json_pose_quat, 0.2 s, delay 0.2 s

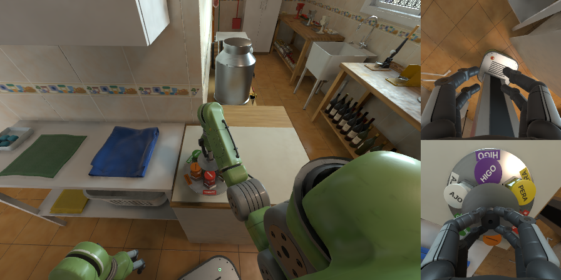R 510 -240 134, 0 0 -100, -100 0 0, 9, tips 19 -14 146, 18 12 146, -18 12 146, -18 -12 146. L 244 188 75, 0 0 -100, 36 -93 0, 40, tips 18 28 147, 18 -28 146, -18 -28 146, -18 28 147. Base. Camera 103 -35 741, 61 -30 -74, -45 -89 0
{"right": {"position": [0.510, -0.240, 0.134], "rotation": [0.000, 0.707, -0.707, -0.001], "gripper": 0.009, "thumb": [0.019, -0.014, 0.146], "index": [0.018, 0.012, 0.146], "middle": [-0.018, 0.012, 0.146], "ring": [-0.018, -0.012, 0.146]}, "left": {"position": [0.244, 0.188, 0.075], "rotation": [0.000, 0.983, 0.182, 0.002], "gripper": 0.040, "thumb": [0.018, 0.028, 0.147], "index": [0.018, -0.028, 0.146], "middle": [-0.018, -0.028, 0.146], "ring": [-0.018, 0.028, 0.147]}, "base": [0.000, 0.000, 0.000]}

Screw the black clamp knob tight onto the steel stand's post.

{"right": {"position": [0.510, -0.240, 0.133], "rotation": [0.000, 0.324, -0.946, -0.001], "gripper": 0.000, "thumb": [0.018, -0.002, 0.141], "index": [0.018, -0.007, 0.138], "middle": [-0.018, -0.005, 0.138], "ring": [-0.018, 0.007, 0.138]}, "left": {"index": [0.018, -0.028, 0.147], "middle": [-0.018, -0.028, 0.147]}}
